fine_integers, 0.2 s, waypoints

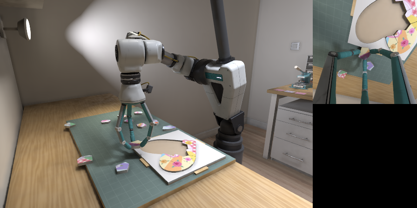R 600 156 868, 0 0 -100, 9 100 0, 34, tips 0 -23 199, 21 12 199, -20 12 199. Base. Camera 770 706 1169, -40 -87 -28, -90 43 -3
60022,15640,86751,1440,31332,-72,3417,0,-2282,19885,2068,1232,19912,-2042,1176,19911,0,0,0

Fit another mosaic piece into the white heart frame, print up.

57305,16779,86776,7265,30535,-79,2002,0,-1541,19695,1054,579,19575,-1021,555,19577,-2,-8,1
